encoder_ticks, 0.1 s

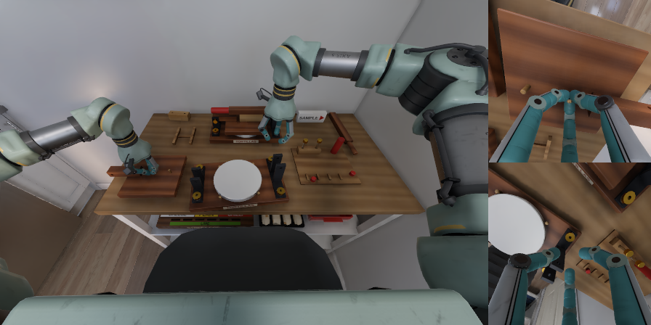R joints 104 25 -101 89 -109 103 -71, 538 -115 175, 0 0 -100, 17 -99 0, 35, tips 0 -26 146, 22 13 146, -22 13 147. L joints 81 60 -86 105 -129 106 145, 472 344 68, 0 -1 -100, -70 72 -1, 1, tips 0 8 146, 7 -4 146, -9 -5 147. Torso joints 384. Base. Camera 104 2 554, 64 -1 -77, -1 -100 0
3237,2336,897,3056,803,3222,1245,35,0,-26,146,22,13,146,-22,13,147,2975,2729,1072,3239,584,3254,3700,1,0,8,146,7,-4,146,-9,-5,147,384,0,0,2048

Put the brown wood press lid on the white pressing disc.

3237,2337,896,3055,803,3222,1243,35,0,-25,147,22,12,146,-22,13,146,3065,2664,1073,3203,591,3353,3690,31,0,-16,130,-24,11,119,24,14,118,384,0,0,2048
